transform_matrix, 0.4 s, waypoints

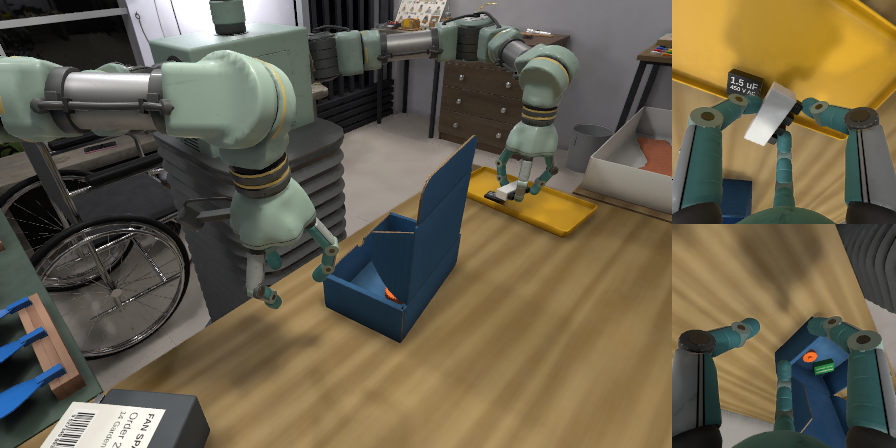R 475 -245 146, -6 13 -99, -34 93 14, 58, tips 0 -37 146, 32 18 147, -32 19 146. L 538 323 57, 0 0 -100, 66 76 0, 44, tips 0 29 146, 29 -17 147, -24 -13 145. Base. Camera 806 -463 485, -61 56 -56, 70 71 -5
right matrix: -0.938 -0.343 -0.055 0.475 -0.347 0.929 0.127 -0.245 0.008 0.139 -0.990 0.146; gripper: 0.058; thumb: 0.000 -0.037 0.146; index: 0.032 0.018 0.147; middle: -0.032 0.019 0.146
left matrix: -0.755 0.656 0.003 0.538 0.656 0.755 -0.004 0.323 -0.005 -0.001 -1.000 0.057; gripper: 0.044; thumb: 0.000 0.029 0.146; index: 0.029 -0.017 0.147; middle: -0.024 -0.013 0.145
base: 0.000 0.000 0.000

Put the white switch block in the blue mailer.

right matrix: -0.937 -0.345 -0.056 0.474 -0.349 0.928 0.130 -0.246 0.007 0.142 -0.990 0.146; gripper: 0.059
left matrix: -0.941 0.339 -0.001 0.449 0.339 0.941 -0.002 0.211 0.000 -0.003 -1.000 0.088; gripper: 0.029; thumb: 0.000 0.019 0.143; index: 0.014 -0.006 0.141; middle: -0.013 -0.012 0.142
base: -0.001 0.000 0.000
